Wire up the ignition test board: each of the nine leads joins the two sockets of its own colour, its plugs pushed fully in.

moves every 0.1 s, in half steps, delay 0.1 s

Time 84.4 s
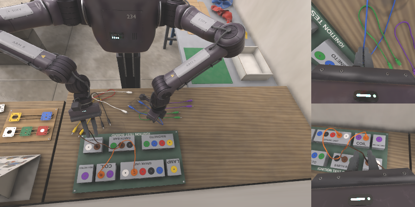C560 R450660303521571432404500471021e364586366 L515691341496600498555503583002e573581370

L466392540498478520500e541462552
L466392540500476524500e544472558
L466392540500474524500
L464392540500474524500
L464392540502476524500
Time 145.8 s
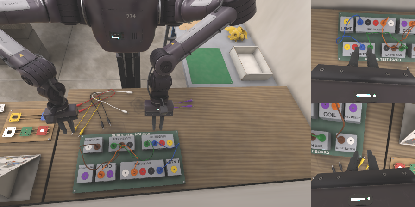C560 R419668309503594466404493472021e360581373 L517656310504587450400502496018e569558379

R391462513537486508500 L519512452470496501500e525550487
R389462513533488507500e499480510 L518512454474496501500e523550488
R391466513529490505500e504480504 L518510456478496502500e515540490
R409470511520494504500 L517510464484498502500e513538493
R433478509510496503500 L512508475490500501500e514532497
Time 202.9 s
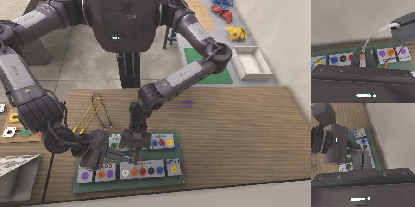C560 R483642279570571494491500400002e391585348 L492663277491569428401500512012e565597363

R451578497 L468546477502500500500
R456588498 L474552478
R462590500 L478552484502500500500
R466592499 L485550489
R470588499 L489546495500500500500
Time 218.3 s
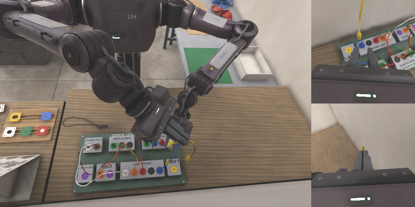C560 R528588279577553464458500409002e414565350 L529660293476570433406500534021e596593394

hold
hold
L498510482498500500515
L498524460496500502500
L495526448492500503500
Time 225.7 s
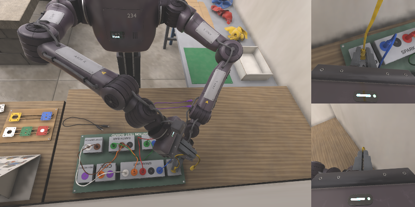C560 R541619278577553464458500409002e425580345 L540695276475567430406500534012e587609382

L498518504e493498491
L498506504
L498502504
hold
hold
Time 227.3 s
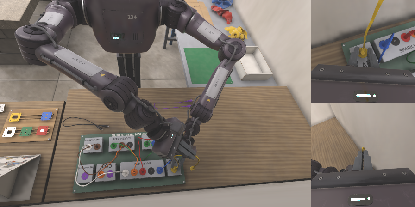C560 R541620277577553464458500409002e423580345 L541691278475568431406500534021e590606385

R477512528e476500498 L483444548502500500500
R473514533e468504499 L475440569
R470516537 L470442581502500500500
R468518543 L468446586
R465524548 L469450588502500500500
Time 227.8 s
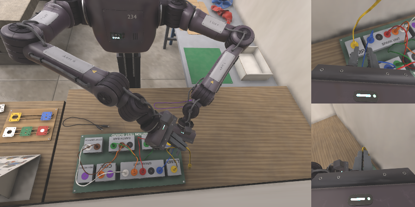C560 R535624285577553464458500409002e413579345 L536676293476569432406500534021e597599396

R459526550 L469452588
R457528553 L467454588504500500500
R459526554 L468458586
R459526554 L473466573
R459526552 L479476556
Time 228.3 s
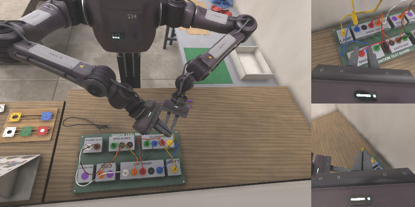C560 R524631299577553464458500409002e399582346 L528663317476570433406500534021e602597411

R463524548 L489488529
R466522544 L495496509
R472520537
R475516533
R479512528e483500508
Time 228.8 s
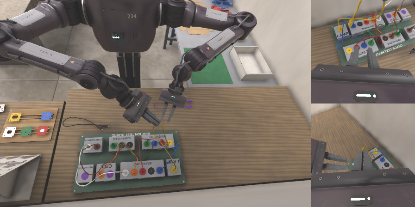C560 R515638311577553464458500409002e388585350 L525660324476570433406499534021e603596414

R480510524
R486506519
R489506513 L498500502
R493502507
hold
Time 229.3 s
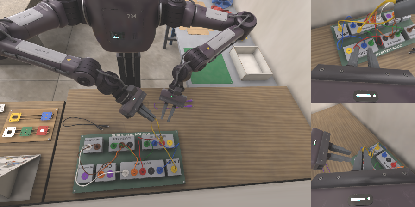C560 R511641316577553464458500409002e384585351 L525660324476570433406499534021e603596414

hold
hold
hold
hold
hold
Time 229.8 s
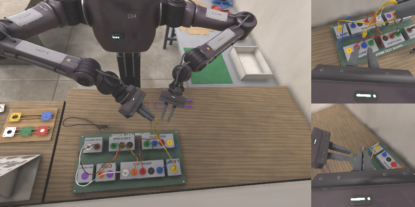C560 R511641316577553464458500409002e384585352 L525660324476571433406499534021e603596414

hold
hold
hold
hold
hold
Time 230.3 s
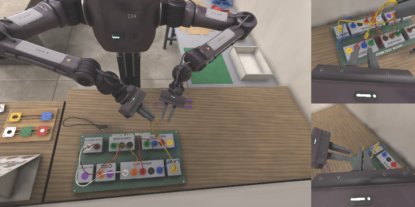C560 R511641316577553464458500409002e384585352 L525660324476571433406499534021e603596414

hold
hold
hold
hold
L484518485496500500515e493498471
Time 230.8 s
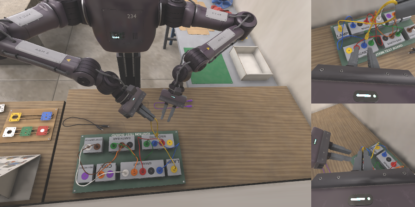C560 R511641316577553464458500409002e384585352 L525660324476571433406499534021e603596414

L470536465490500503500
L467538447486500503500
L466530443486500503500
L474516456488500503500
L483504474
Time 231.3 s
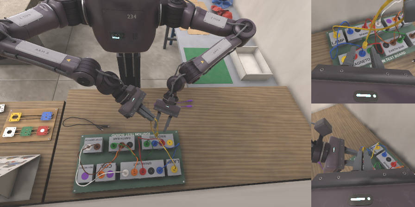C560 R511641316577553464458500409002e384586352 L519668314474564428406500534036e600599402

L493498489
hold
hold
hold
hold
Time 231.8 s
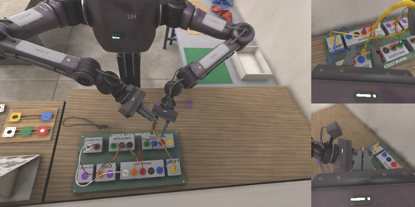C560 R511641316577553464458500409002e384586352 L517669310474562426406500534036e598600399

hold
L498498502500500500464
hold
hold
hold
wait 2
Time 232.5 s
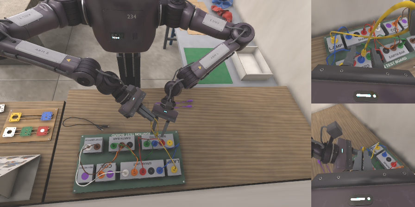C560 R511641316577553464458500409002e384586352 L517669310474562426406500534030e598600399

hold
hold
hold
hold
R510514483 L516502500
R524536461 L536504496
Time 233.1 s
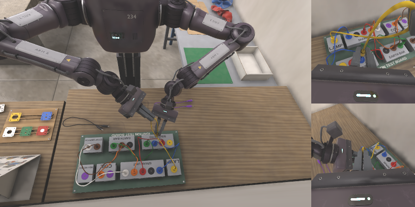C560 R511641316577553464458500409002e384586352 L517669310473562426406500534012e598600399

R531568451 L550510493502500500500
R533594446 L556518492504500500500
R529608451e558558476 L554528493506502497500
R526612457 L546534495e501500508
R522614462 L532538499504500498500
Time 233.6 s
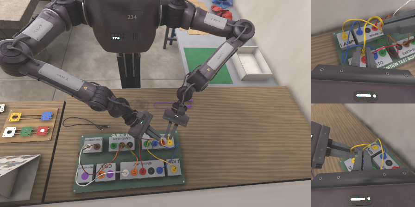C560 R520664302577553465458500409002e396597346 L531675307474565429406500535012e601600406

R519612464 L518538498
R513596473 L508534501
R510570481 L502522502
R503536492 L498510502
R498510500
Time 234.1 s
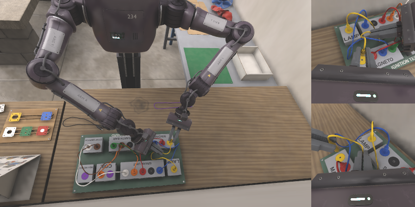C560 R525689293577553465458500409002e410613344 L536683307474566429406500534012e601602406

hold
hold
hold
hold
hold
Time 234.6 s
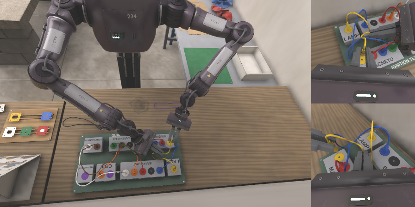C560 R525689293577554465458500409002e411614345 L536684307474566429406500534012e601602405

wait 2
R496500502500500498516 L499510508
L502524516
L501526512
L499520506
L496516500
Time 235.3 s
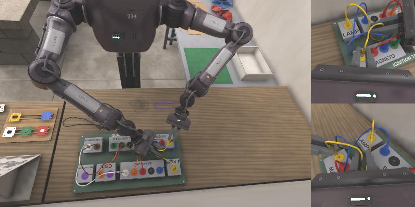C560 R525689293577553465458500409018e411614345 L536688309474566429406500534012e601603406

R494496505 L496518498
R475478515 L498520500
R458460520 L498522502
R467468513 L498516502
R488486505
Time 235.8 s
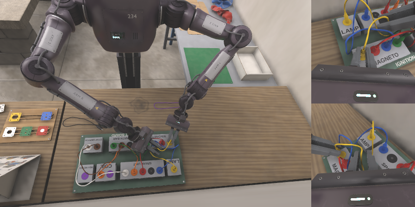C560 R521685296577553464458500409018e405611345 L536692308474565429406500534012e600605404

L498512502504500500500
hold
hold
hold
hold
